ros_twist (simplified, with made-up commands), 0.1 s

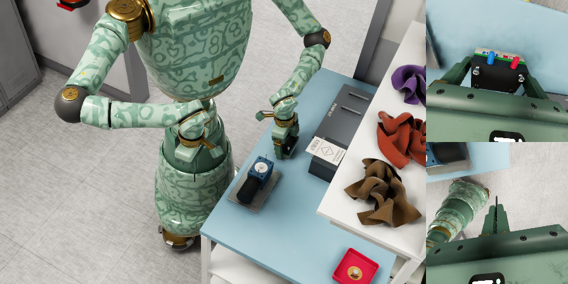R 406 -258 224, 0 0 -100, 50 -86 0, 3. L 381 139 18, 15 9 -98, -42 91 2, 96. Base. Camera 1084 -664 1296, -52 36 -77, 56 83 1

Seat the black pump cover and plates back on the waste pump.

right_twist: {linear: {x: 0.000, y: 0.000, z: 0.000}, angular: {x: 0.00, y: 0.00, z: 0.00}}
right_gripper: {position: 0.000}
left_twist: {linear: {x: -0.003, y: 0.002, z: -0.003}, angular: {x: 0.00, y: 0.00, z: 0.00}}
left_gripper: {position: 0.056}
cmd_vel: {linear: {x: 0.000, y: 0.000}, angular: {z: 0.00}}
